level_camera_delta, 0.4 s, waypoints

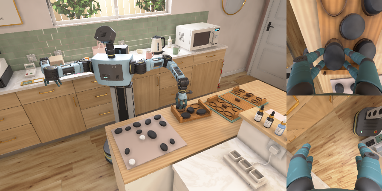R -862 735 1389, 0 100 0, 99 0 -15, 112, tips 19 -66 131, 19 66 131, -19 66 131, -19 -66 131. L 279 849 1150, 0 100 1, 26 1 -96, 43, tips 19 30 130, 19 -30 131, -19 -30 131, -19 30 131. Base. Camera 916, -2 54 84, 100 4 0

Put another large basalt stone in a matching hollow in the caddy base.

R500500500500500500500 L498500499500500500485t500487497i500523493m500524493r500477493 B500500500
